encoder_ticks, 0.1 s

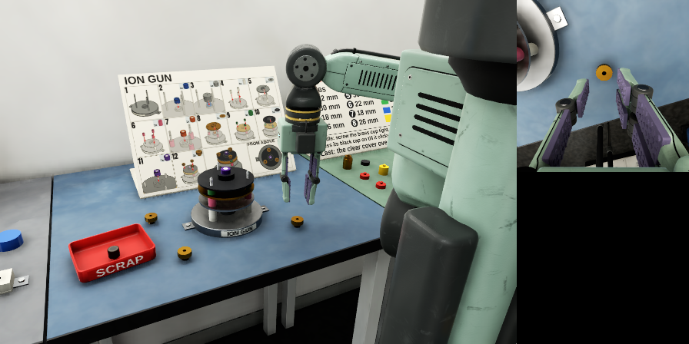R joints 66 96 -74 128 105 -98 -101, 588 -5 80, 0 0 -100, -26 -97 0, 33. Torso joints 597. Base. Camera -15 299 418, 86 -31 -40, -34 -94 1
2795,3146,1203,3505,3243,933,902,33,597,0,0,2048

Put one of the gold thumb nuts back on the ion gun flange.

2795,3123,1169,3520,3201,943,851,33,597,0,0,2048
